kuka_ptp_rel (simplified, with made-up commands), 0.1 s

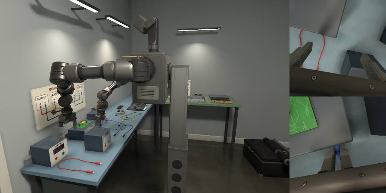R joints 72 26 -112 77 -48 -22 138, 585 -235 41, 27 -1 -96, 2 -100 1, 12. L joints 90 12 -118 76 -62 6 156, 575 146 162, 0 0 -100, 0 -100 0, 110. Torso joints 880. Base. Camera -153 1040 630, 23 -95 -22, -97 -24 -1

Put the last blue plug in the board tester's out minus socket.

R: PTP_REL {A1 -0.02, A2 -0.21, A3 0.03, A4 -0.61, A5 0.04, A6 0.36, A7 -0.27}
R: GRIP(0.0)
L: PTP_REL {A1 -0.06, A2 -0.11, A3 -0.06, A4 -0.33, A5 0.03, A6 0.15, A7 -0.17}
